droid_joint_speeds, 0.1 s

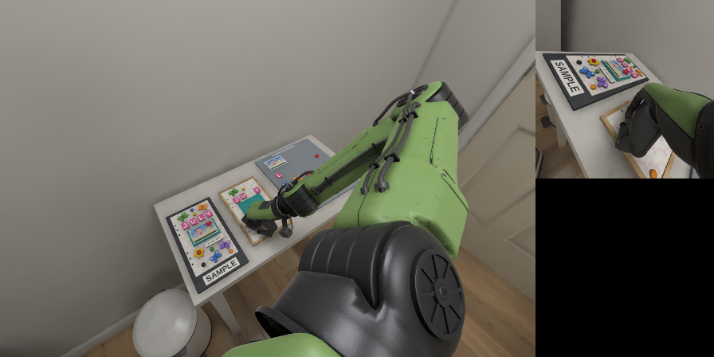R joints -54 93 127 -27 86, 332 -309 5, -2 8 -100, 98 20 -1, 7, tips 18 31 106, 18 63 108, 7 44 74, -10 40 66. Torso joints 680. Base. Head -51 48. Camera 99 -62 625, 42 -52 -75, -78 -63 0

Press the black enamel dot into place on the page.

[0.05, -0.31, 0.25, -0.54, -0.02, 0.88, 0.000, 0.000, 0.000, 0.000, 0.000, 0.000, 0.000, 0.000, 0.000, 0.000, 0.000, 0.000, 0.000, 0.000, 0.000, 0.00, 0.00, 0.00]
